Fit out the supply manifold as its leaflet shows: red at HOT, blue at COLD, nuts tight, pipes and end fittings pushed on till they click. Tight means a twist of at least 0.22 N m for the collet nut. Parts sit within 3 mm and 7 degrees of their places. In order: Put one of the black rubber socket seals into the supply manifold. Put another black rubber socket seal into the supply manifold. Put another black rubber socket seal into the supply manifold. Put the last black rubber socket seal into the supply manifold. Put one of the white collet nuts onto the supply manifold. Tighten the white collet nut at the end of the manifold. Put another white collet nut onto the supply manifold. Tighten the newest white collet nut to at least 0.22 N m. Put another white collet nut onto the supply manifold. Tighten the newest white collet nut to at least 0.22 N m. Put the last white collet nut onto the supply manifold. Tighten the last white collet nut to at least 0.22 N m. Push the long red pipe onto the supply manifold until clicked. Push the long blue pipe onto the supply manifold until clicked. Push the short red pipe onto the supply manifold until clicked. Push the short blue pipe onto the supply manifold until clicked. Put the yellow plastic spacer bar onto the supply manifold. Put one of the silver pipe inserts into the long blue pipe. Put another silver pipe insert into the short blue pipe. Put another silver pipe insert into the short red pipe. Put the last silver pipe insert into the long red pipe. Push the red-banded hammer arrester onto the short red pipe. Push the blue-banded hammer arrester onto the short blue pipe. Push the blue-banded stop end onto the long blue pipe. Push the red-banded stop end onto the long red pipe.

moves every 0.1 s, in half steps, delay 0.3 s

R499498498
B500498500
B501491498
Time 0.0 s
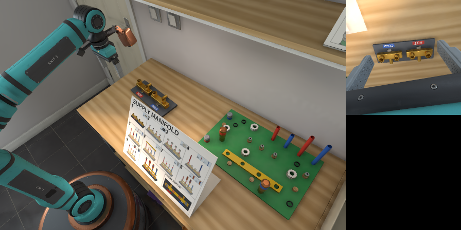C551 R417641424500600500424500566110

B502482497
B502472495
B503464494
B504455492
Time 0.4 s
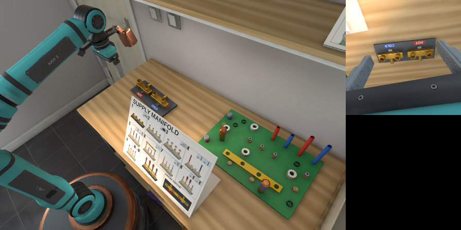C551 R420641422500600500425500566110

B505448490
B505441489
B505436488
B505431488
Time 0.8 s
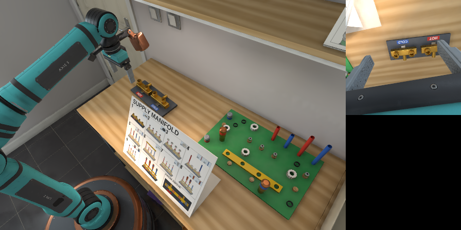C551 R433641412500600500426500567110

B505428487
B506426487
B506425486
B506425486
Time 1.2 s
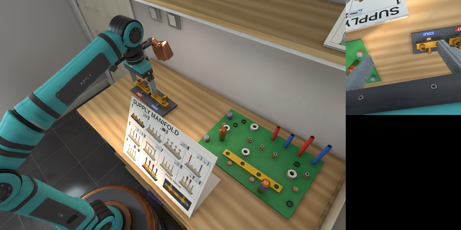C551 R458641393500600500428500570110

B506427487
B506430488
B505433488
B505438488
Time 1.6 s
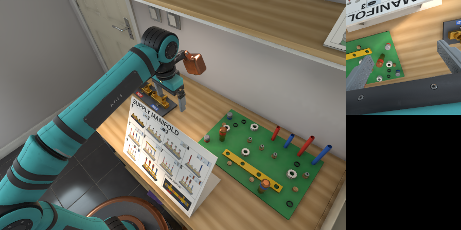C551 R485641369500600500431500572110

B505445490
B504452491
B503460493
B503468494
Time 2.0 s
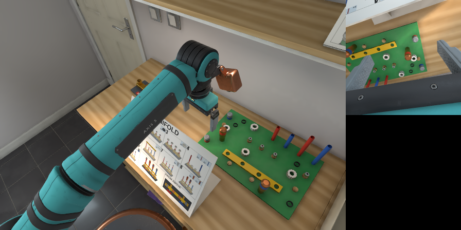C551 R509641348500600500433500575110

B502477496
B501486497
hold
hold
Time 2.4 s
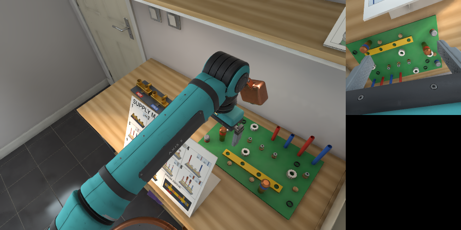C551 R523641335500600500435500576110

hold
hold
hold
E505505
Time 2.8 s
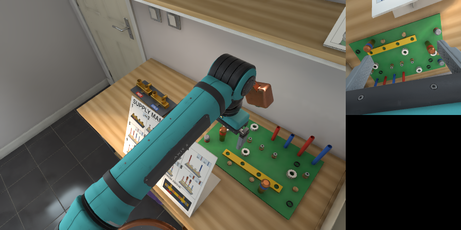C551 R523641334500600500435500576110

E522526
E547557
E570585
E580596
E571585
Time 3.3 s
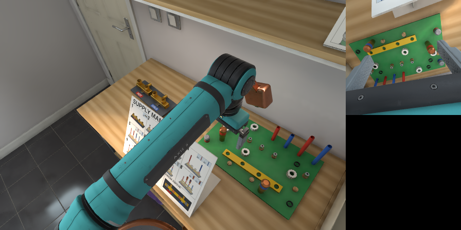C551 R523641334500600500435500576110

E547556
hold
hold
hold
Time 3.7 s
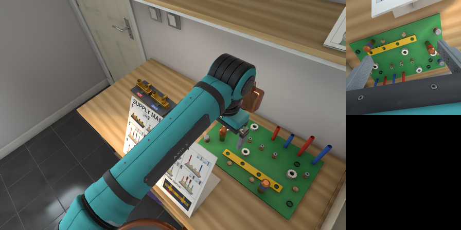C551 R523641334500600500435500576110

hold
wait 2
R516502487500500500460
R536506476500500500460
R565520458500500500460
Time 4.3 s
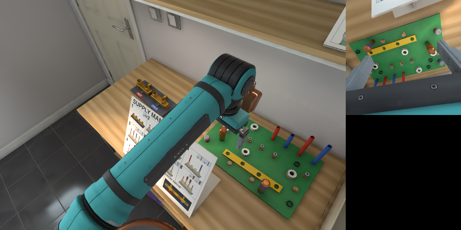C551 R523641334500600500435500576110

R584534448500500500460
R597548438500502500465
R601554437
R602556435
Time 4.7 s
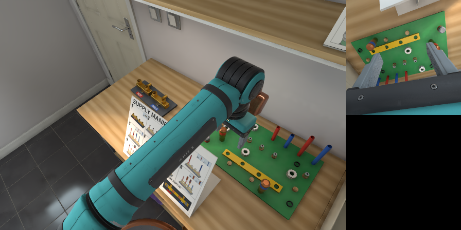C551 R529642330500600500435500576069

R601556436
R601556436
R599562437500502497500
R594568441
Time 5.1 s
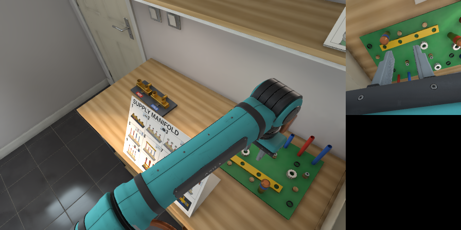C551 R547652320499600501436499577034

R587576445
R576584451
R565594458498502499500
R554604466
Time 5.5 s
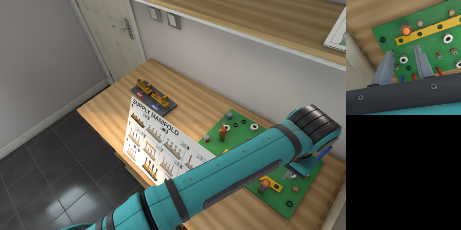C551 R564663309499600501436499577034

R543612473
R528614481
R516608487
R507584495
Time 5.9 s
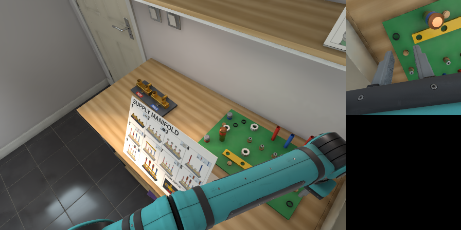C551 R578682300499600500437499578034

R501556498
R499526502
hold
R497500500
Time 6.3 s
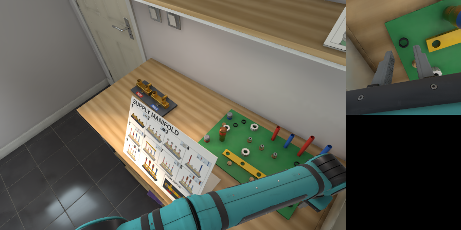C551 R582699298499600500437499578034

hold
hold
hold
hold
R497494500
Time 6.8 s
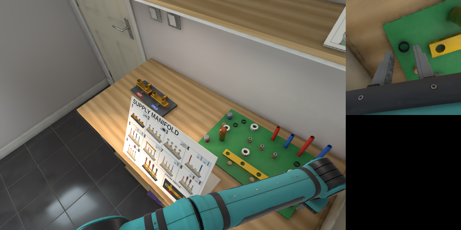C551 R582703298500600500437500578034

hold
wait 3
R497508500
R496520502
R496528502
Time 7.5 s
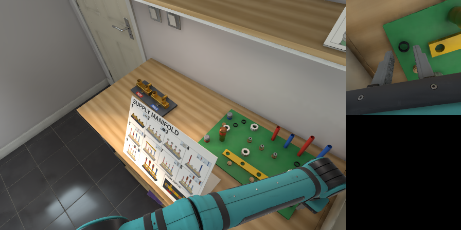C551 R582702298500600500437500578034

R497528500
R497520500
R498512499
R499504502
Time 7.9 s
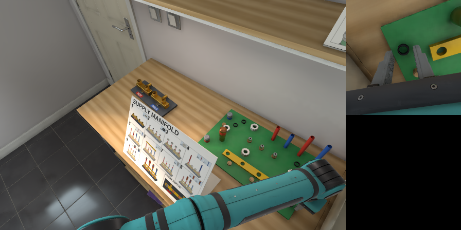C551 R581707299500600500437500578034

hold
hold
R497498500500500500493
hold
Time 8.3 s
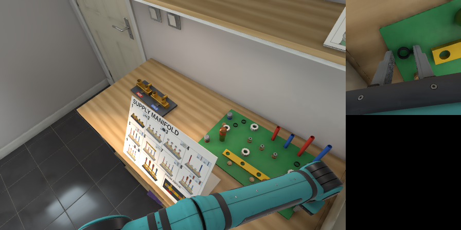C551 R582708299500600500437500578034

hold
hold
R498496499500500500486
hold
hold
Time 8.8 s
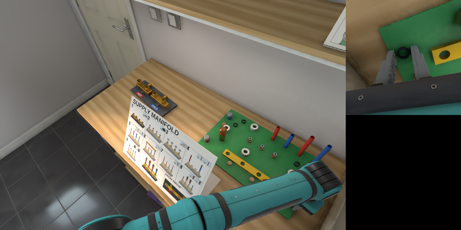C551 R582709299500600500437500578027

R497498500
hold
R497498500500500500490
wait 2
R497472500
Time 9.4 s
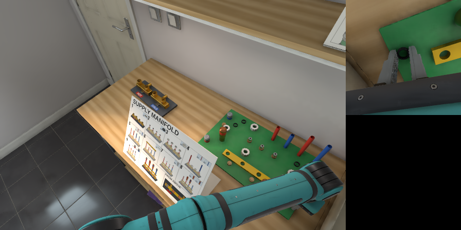C551 R582709299499600500437499578020

R495446503
R488418511
R478408521
R467408535
R454418548
R441434563500498500500
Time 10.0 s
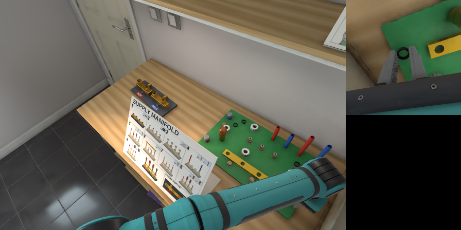C551 R581701299499600500437499578020

R430448574
R422460584
R417474589
R417482592
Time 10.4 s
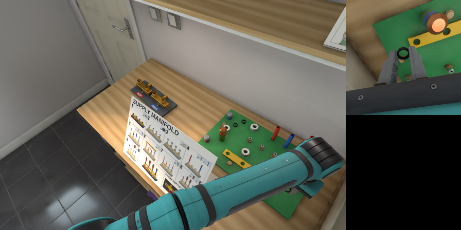C551 R574687307500600500437500578020

R414488592
R414490592502498501500
R413490594
R414490595
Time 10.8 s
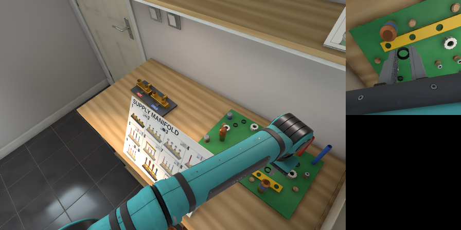C551 R560681322500600500437500577020

R413490594
R415492593
R414492593501498498500
R415492593
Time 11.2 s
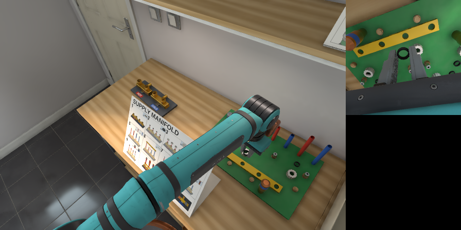C551 R545680339500600500436500577020

R414492593502498501500
R414494592
R414496592
R414496592
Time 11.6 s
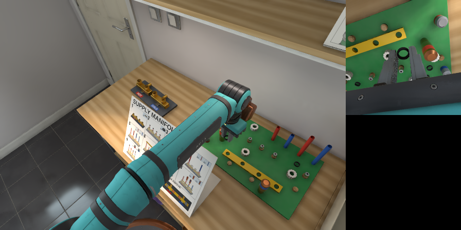C551 R530679356501600499435501576020

R412496590
R412496591
R412498591
R412498591
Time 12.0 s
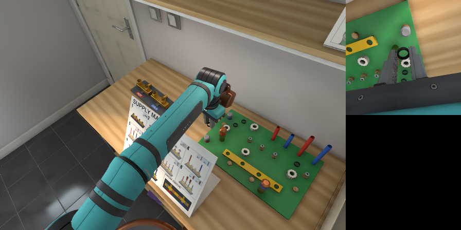C551 R515678372500600500435501576020

R412500591
R413498589
R413500589
R413500589
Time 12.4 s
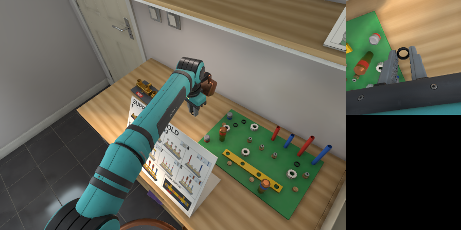C551 R500678388500600500435501576020

R413504589
R413506589
R416514586
R422526578
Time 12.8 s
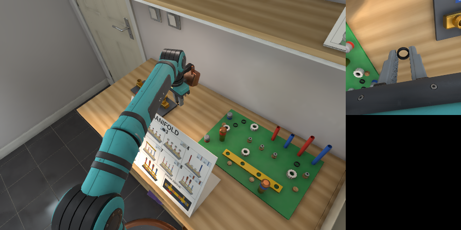C551 R484678405500600500435500576020

R434538565
R456542542
R476536522
R492522506
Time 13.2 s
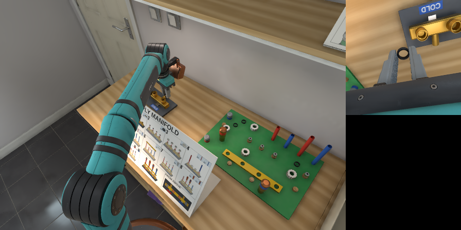C551 R469680420500600500435500576020

hold
hold
hold
hold
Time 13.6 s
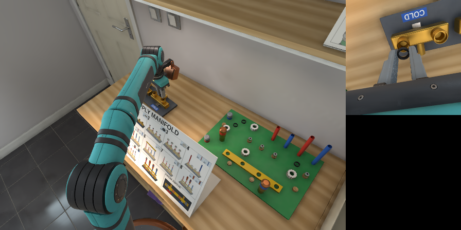C551 R463688426500600500435500576020

hold
R501498496
hold
hold
R501496496
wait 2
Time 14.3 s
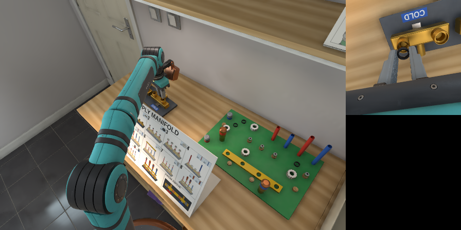C551 R463688426500600500435500576020

hold
R498508499
R498520499
R498524499
R501520498
